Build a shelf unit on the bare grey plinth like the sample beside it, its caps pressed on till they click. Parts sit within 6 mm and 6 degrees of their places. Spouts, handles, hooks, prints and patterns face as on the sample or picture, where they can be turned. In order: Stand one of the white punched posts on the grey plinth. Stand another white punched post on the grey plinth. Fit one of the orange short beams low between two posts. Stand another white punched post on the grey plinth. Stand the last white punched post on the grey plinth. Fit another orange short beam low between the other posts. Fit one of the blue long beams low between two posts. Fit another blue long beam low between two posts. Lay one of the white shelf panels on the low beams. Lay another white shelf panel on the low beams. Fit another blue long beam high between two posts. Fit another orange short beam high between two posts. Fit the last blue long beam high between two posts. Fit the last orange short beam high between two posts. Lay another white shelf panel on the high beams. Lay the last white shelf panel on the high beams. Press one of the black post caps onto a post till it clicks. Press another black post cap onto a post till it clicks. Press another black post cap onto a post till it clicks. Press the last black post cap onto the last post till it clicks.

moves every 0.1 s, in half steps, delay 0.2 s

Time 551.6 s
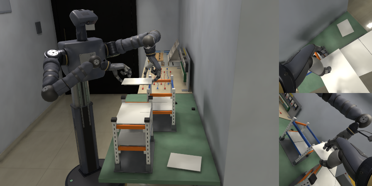C521 R470622627545589509580456542040t515520624i524574625m506574625r490540566l479539560e366626580 L507621621453588500412453508041t515481624i524426625m506425626r490460566l479461560e520571703

Lm500506498 B500500505
B500500507
L492500501 B500500507
B500500508
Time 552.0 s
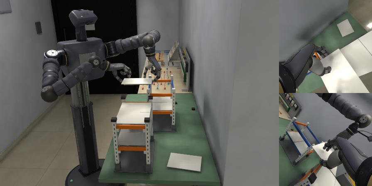C521 R470622628545589509579456542039t515520624i524574625m506574625r490540566l479539560e368626579 L508621622453588499412453507040t515481624i524426625m506425626r490460566l479461560e520571705

Rt496509499 B500500508
B500500510
B500500510
B500500511
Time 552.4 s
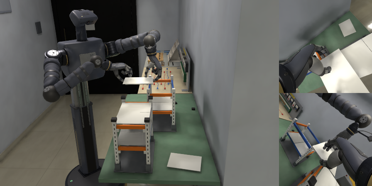C521 R472622629545589511578456544040t515519624i524574625m506574625r490540566l479539560e371626579 L510621624453588498412453505040t515481624i524426625m507426625r490460566l479461560e519571708

B500500512
B500500513
Li499506500m499505499 B500500514
B500500514
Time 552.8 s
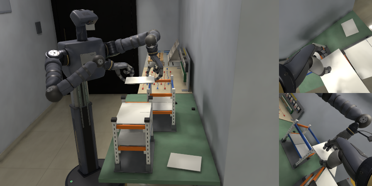C521 R475622633544589512576456547041t515519624i524574625m506574625r490540566l479539560e375626579 L513621629453588497412453502040t515481624i524426625m507426625r490460566l479461560e519571713

B500500515
Li499506499 B500500515
B500500516
B500500516
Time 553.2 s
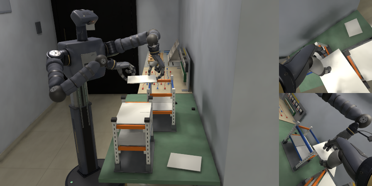C521 R478622637543589514574456551041t515519624i524574625m506574625r490540566l479539560e381626578 L516621635453588494412453498040t515481624i523425626m506426625r490460566l479461560e519571719

Rt496511498 B500500517
Li500506499m501505499 B500500517
B500500518
B500500518
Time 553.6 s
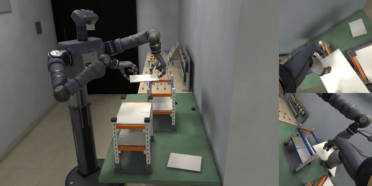C521 R481622641543589516572456554041t515519624i524574625m506574625r490540566l479539560e387626578 L519621641454588492412453494040t515481624i523426626m506426625r490460566l479461560e518571725

B500500518
B500500518
Rt497511498 B500500518
Lm499505499 B500500518
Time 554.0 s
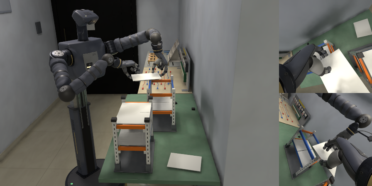C521 R484622646542589518569456558041t515519624i524574625m506574625r490540566l479539560e394626578 L522621648454588490412453489040t515481624i524426626m507426625r490460566l479461560e516571732

B500500518
Li500506498 B500500518
B500500518
B500500517
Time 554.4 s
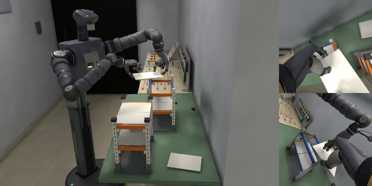C521 R487622652541589521565456561040t515519624i524574625m506574625r490540566l479539560e400626579 L525621656455588487413453484040t515481624i524426626m506426625r490460566l479461560e514571739

B500500517
Li499505500 B500500517
B500500517
B500500516
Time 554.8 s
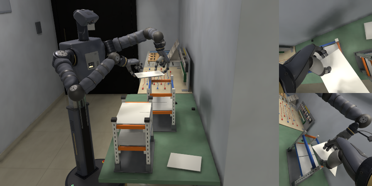C521 R489622657540589523562456565040t515519624i524574625m506574625r490540566l479539560e407626580 L527621663456588485414453480040t515481624i524426625m506426625r490460566l479461560e512571746

B500500515
B500500515
B500500514
B500500513
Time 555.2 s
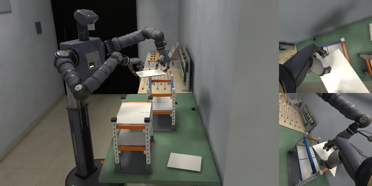C521 R491622662538589525559456568040t515519624i524574625m506574625r490540566l479539560e413626581 L529621670456588483415453476040t515481624i524425625m506425625r490460566l479461560e510571752

B500500513
Lm500506499 B500500512
B500500511
B500500510
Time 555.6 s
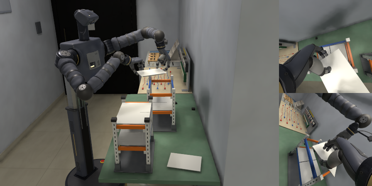C521 R493622666537589526556456570040t515519624i524574625m506574625r490540566l479539560e417626582 L530621676457588481416453472040t515481624i524425625m506425625r490460566l479461560e508571757

B500500510
Lm500506499 B500500509
B500500508
B500500507
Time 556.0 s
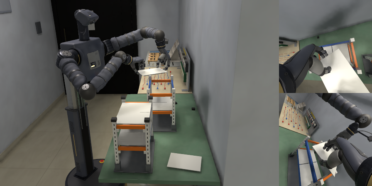C521 R494622670537589527554456572040t515519624i524574625m506574625r490540566l479539560e421626583 L531621680458588480417453469041t515481624i524425625m506425625r490460566l479461560e506571760

B500500506
B500500505
Rt497510499 B500500503
B500500502
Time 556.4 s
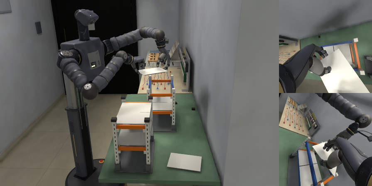C521 R494622672536589528552456573040t515519624i524574625m506574625r490540566l479539560e423626583 L531621683458588479418453468041t515481624i524425625m506425625r490460566l479461560e505571762

hold
B500500501
Rt497510498 B500500503
Li499506499m500506498 B500500506
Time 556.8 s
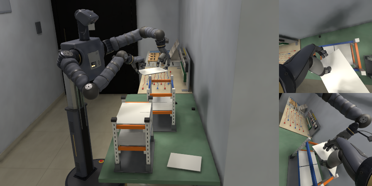C521 R495622672536589528552456573040t515519625i524574625m506574625r490540566l479539560e424626584 L531621684458588479418453468041t515481624i524425625m506425625r490460566l479461560e505571763

B500500509
B500500512
Li500506500m500506499 B500500514
B500500516
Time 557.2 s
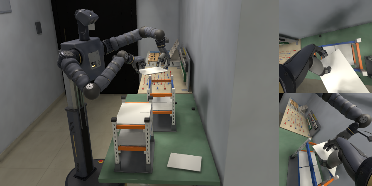C521 R495622674535589529551456574040t516519625i524574625m506574625r490540566l479539560e426626585 L531621686459588478418453466040t515481624i523426625m506426625r490460566l479461560e503571766

B500500516
Rt496509498 B500500515
B500500513
Li499506499 B500500511
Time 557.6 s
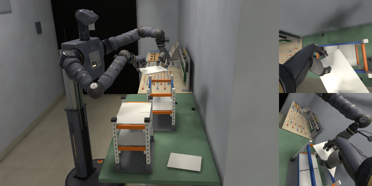C521 R496622680534589531547456576040t516519625i524574625m506574625r490540566l479539560e432626587 L532621693460588476420453462040t515481624i524426626m507426625r490460566l479461560e500571771

B500500508
B500500504
Lm499505499
hold
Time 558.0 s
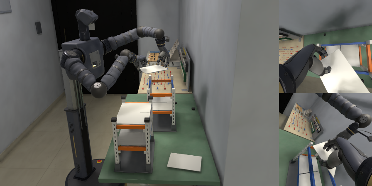C521 R497622683533589532545456578041t516518624i524574625m506574625r490540566l479539560e435626588 L532621698460588475421453460040t515481624i524426626m507426625r490460566l479461560e498571774

Li500506498
Rt496511498
hold
Li499505499
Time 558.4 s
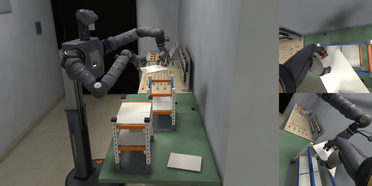C521 R497622683533589532545456578041t516519624i524574625m506574625r490540566l479539560e435626588 L532621698460588475421453460040t515481624i524426625m506426625r490460566l479461560e498571774

Rt496511499
Lm500504499
Li500505500
Lm501504500
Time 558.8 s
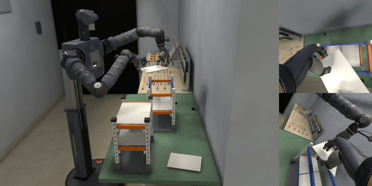C521 R497622683533589532545456578041t516519625i524574625m506574625r490540566l479539560e435626588 L532621698460588475421453460040t515481624i523426625m506426625r490460566l479461560e498571774

L495500495500502500500i500505500
R504500501502504498500t496510498 L497502492500504500500
R508504499502508498500 L503506483500510502500
R513510492500512498500 L511512470498514502500i499506499
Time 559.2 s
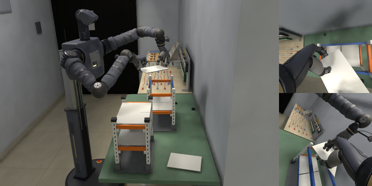C521 R497622683533589532545456577040t516520625i524574625m506574625r490540566l479539560e435626588 L532621697461589475421454460041t515481624i524425626m507424626r490460566l479461560e498571774

R520514487500514498500t496509498 L518516461498516502500m499506498
R524518484500518498500 L521518454500518500500m499507498
R524518484500520498500t496509498 L521518454500520500500
R522516486502520498500 L519516456498520500500i499506499
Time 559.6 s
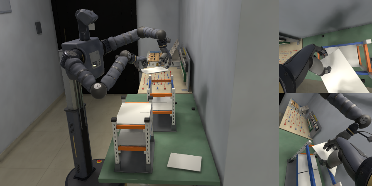C521 R500624681536589528552455573040t516519625i524574625m506574625r490540566l479539560e434629588 L536624692458588479418453468041t515481624i524425625m507425626r490460566l479461560e501573766

R520514489502520498500 L516516459498520502500
R519514491500518498500 L514516461498520502500
R519514493500518498500 L514516461500520500500i500506499
R519514493500520498500 L512514462500520500500
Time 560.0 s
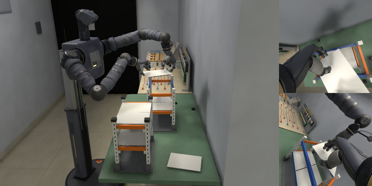C521 R504628678540589523562455564041t516519624i524574625m506574625r490540566l479539560e433632589 L541628684455588485414453480041t515481624i523425625m506425625r490460566l479461560e503575757

R519514493500520498500 L510514462498522500500
R519514495500520498500 L510516464498522500500
R518518497500520498500 L509518466500520502500
R516522497500518498500 L505522469500518502500
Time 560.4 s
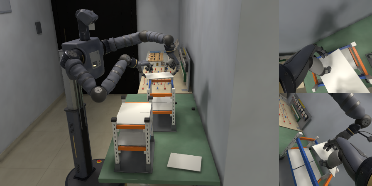C521 R507631676543589517571455555041t516519624i524574625m506574625r490540566l479539560e433636593 L545631676454588492412454493040t515481624i524426625m506426625r490460566l479461560e505578748

R514526498500516498500 L502528473498516500500e503510469
R512532500500514498500 L499536480498514500500
R509534503500510498500 L496538488500512500500
R506538501498506498500t496510498 L495538495
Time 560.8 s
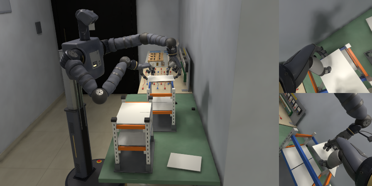C521 R510636676545589512577455545041t516519624i524574625m506574625r490540566l479539560e433641597 L548636671453588498412454504040t515481624i524426625m506426625r490460566l479461560e505581742

R504532499 L493532497
R504520497t496510498 L494522499i499506500
R504508497 L494512499
hold
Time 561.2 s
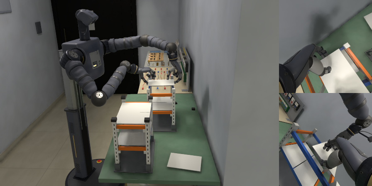C521 R510644676545589509579455543040t516519624i524574625m506574625r490540566l479539560e430644598 L548643670454589500412454508040t515481624i524426625m506426625r490460566l479461560e505584741

R504500497
hold
hold
R503502493t495509499 L493504493i500506499
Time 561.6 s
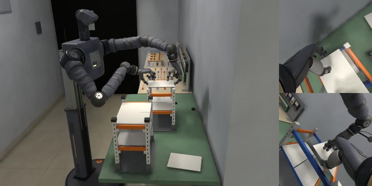C521 R510644676545589509578455543040t516520624i524574625m506574625r490540566l479539560e430645598 L548644670454589500412454508040t515481624i523426626m506426625r490460566l479461560e505585741

R504506487 L492508489
R503510481 L491514483i500505498
R502512477 L491516479
R501514480t496511498 L491518479
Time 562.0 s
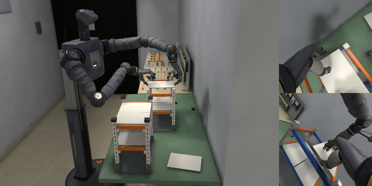C521 R510646674545589509579455543041t515518625i524574625m506574625r490540566l479539560e428645597 L548646668454589500412454508040t515481624i524426625m506426625r490460566l479461560e505586739

R501516482 L491520481i499505499
R502518488 L492522489
R505518493 L493522497i499505500m500505499
R506514497 L494516499
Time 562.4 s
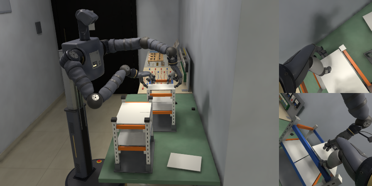C521 R510650671545589509579455543040t515519625i524574625m506574625r490540566l479539560e425646595 L547650664454589500412454508040t515481624i523426625m506426625r490460566l479461560e505588736

R504508497t497510498 L494510499
R504504497
hold
hold
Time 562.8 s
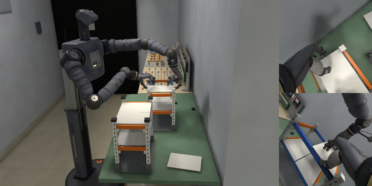C521 R510652671545589509579455543040t515520624i524574625m506574625r490540566l479539560e423647595 L548652665454589500411454508040t515481624i523426625m506426625r490460566l479461560e505589735

hold
R502500498t497509499 L496504499
R500502498 L498506498m499505499
R498504498 L498506498i500505499
R498502498 L500504498
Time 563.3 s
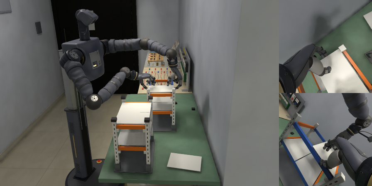C521 R510652671546589509579455543039t515520624i524574625m506574625r490540566l479539560e423647595 L548652664454589500412454508040t515481624i523426625m506426625r490460566l479461560e505590735

R496500499t497506499 L502502500i500503499
R494498501 L502500500500500502500i500502500m500503500
R492494501500500500500t498503499 L506494501m501502500
R490488502t499501499 L508488501i500501500m501501500
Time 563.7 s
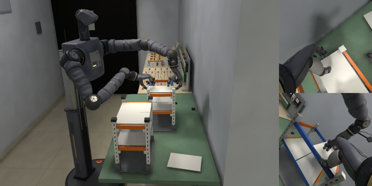C521 R509653671546588509578455543036t514524624i524574625m506574625r490540566l479539560e422648594 L548653664453588500412454508038t515481624i524428625m506428625r490460566l479461560e505590734

Rt501497500 L506490499i500498500m500498500
Rt502494501 Li500497500m500497500
L500498500m500497500
R500498500t502496500 Li500498500
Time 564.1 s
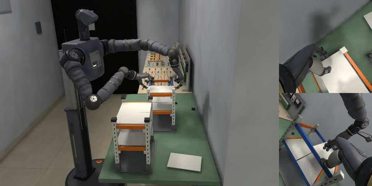C521 R507651671546588509578455543035t513524623i524574625m506574625r490540566l479539560e422647594 L550651664453588500412453508038t515481624i524428625m506428625r490460566l479461560e505590733

Rt501498500
R498496500 L500498500
R498494500 L502492500
R500486502 L502484500
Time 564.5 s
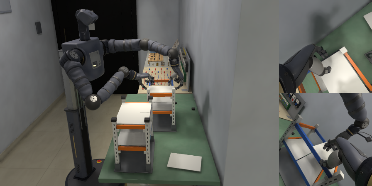C521 R507651671546588509578455543040t515519624i524574625m506574625r490540566l479539560e422647594 L550651664453588500412453508040t515481624i524426625m506426625r490460566l479461560e505590733

R501478504 L502476502
R497464509500498502500e524478498 L502464502500496502500e498478498
R494452511501496506500 L500456502500492502500e496472499
R482448517502494512500 L486456500500490502500
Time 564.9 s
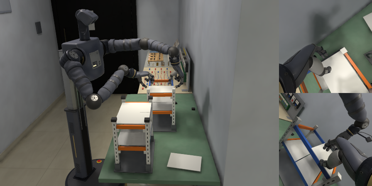C521 R507645672545589510578456543040t515519624i524574625m506574625r490540566l479539560e425645594 L550644664452588499412452506040t515481624i524426625m506426625r490460566l479461560e504587732

R472450525503490516500 L472464500502486502500
R468454529503488518500 L464466502502484502500
R468458527505490519500 L462470502503484504500
R470462525505490517500 L462472502503484504500
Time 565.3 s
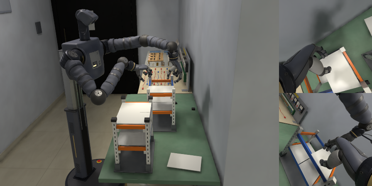C521 R502636677535593514580463548040t515519624i524574625m506574625r490540566l479539560e433638595 L545637664452588496412452498040t515481624i524426625m506426625r490460566l479461560e504581735

R473466521504490514500 L464472500503484504500
R482478513504492512500 L465472499503484504500
R491490508501496508500 L465474499502484502500
R496496503501498504500 L467476499502486502500
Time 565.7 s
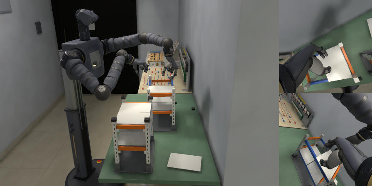C521 R496629681524595519580470552040t515519624i524574625m506574625r490540566l479539560e438633596 L537631664451586491415450486040t515481624i524426625m506426625r490460566l479461560e504577738

L470478501503488504500e495478505
L480484501503490504500
L488492500502492502500
hold
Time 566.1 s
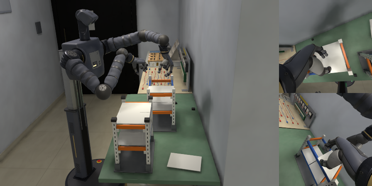C521 R495628682522596519580471553040t515519624i524574625m506574625r490540566l479539560e439633597 L531627664451586488417449477040t515481624i524426625m506426625r490460566l479461560e503573740

R502500500 L500498500500498500500
hold
L500500500
hold
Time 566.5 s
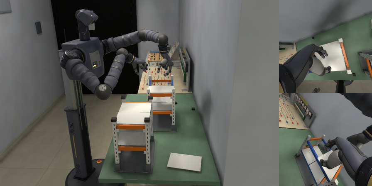C521 R495628682522596519580471553040t515519624i524574625m506574625r490540566l479539560e439633597 L531626664451586487418449475040t515481624i524426625m506426625r490460566l479461560e503573740

B500500495
B500500486
B500500474
B500500464
R497500494 L497498494 B500500455
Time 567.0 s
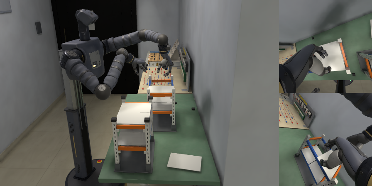C521 R495628679522596519581471550040t515519624i524574625m506574625r490540566l479539560e435633595 L530626661450586488417449477040t515481624i524426625m506426625r490460566l479461560e504573735

B500500447
B500500440
L498500498 B500500434
B500500428
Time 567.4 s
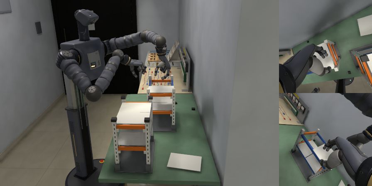C521 R489628661525596515589471536040t515519624i524574625m506574625r490540566l479539560e418633588 L521626637449586496415449491040t515481624i524426625m506426625r490460566l479461560e508573716

R498498498 B500500424
B500500421
B500500420
B500500419
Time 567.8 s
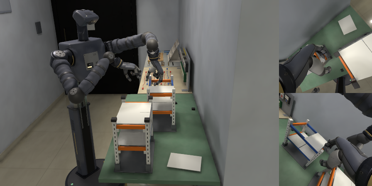C521 R479628642527596510594471518040t515519624i524574625m506574625r490540566l479539560e391633584 L506626612449586507414449508040t515481624i524426625m506426625r490460566l479461560e508573688

B500500421
B500500423
B500500427
B500500432
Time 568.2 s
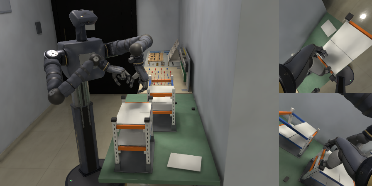C521 R462628621529596503596471495040t515519624i524574625m506574625r490540566l479539560e363633586 L480626586452586519419449528040t515481624i524426625m506426625r490460566l479461560e501573660

B500500439
B500500446
R502500502 B500500454
B500500464
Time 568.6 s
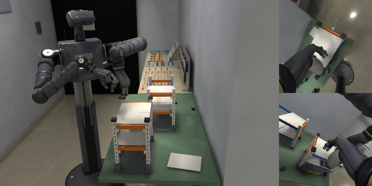C521 R444628608529596497593471476040t515519624i524574625m506574625r490540566l479539560e342633593 L455626570457586528426449544040t515481624i524426625m506426625r490460566l479461560e491573639

L504500501 B500500474
R504500501 B500500483
R505500503 L505500503
B504500499
